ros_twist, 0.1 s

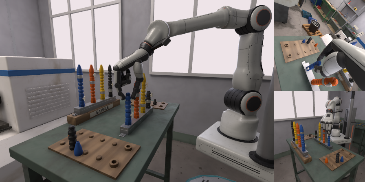R 357 475 981, 0 0 -100, 50 87 0, 10, tips 22 44 177, 22 86 178, 9 64 89, -14 61 79, -31 59 72. Base. Camera -70 804 1108, 73 -65 -20, -66 -75 1

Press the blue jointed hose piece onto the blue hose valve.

twist: {linear: {x: 0.001, y: -0.001, z: 0.071}, angular: {x: 0.00, y: 0.00, z: 0.00}}
gripper: {position: 0.011}
thumb: {thumb_x: 0.000, thumb_y: 0.023, thumb_z: -0.005}
index: {index_x: 0.001, index_y: -0.019, index_z: -0.005}
middle: {middle_x: -0.005, middle_y: -0.010, middle_z: 0.086}
ring: {ring_x: 0.002, ring_y: -0.019, ring_z: 0.071}
little: {little_x: 0.002, little_y: -0.018, little_z: 0.057}
cmd_vel: {linear: {x: 0.000, y: 0.000}, angular: {z: 0.00}}
